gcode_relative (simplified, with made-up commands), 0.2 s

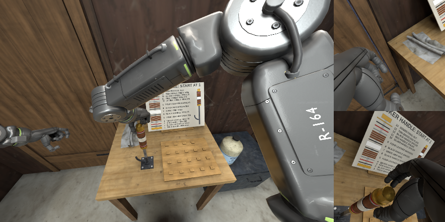R 461 29 297, 1 0 -100, 83 -56 1, 46, tips 12 11 105, 20 68 106, 5 69 106, -9 35 50, -18 34 46. L 523 370 201, -9 -33 -94, -97 26 0, 26, tips 13 -13 91, 13 -66 91, 6 -37 63, -8 -33 55, -18 -33 50. Base. Camera 138 -15 622, 76 -16 -62, -21 -98 0

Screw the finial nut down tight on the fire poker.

T1 G91 G1 X0.0 Y0.0 Z0.0 A0.0 B0.0 C0.0 S48.0
T1 M100 (ring) 0.1 0.5 1.4
T2 G91 G1 X0.0 Y0.0 Z0.0 A0.0 B0.0 C0.0 S25.4
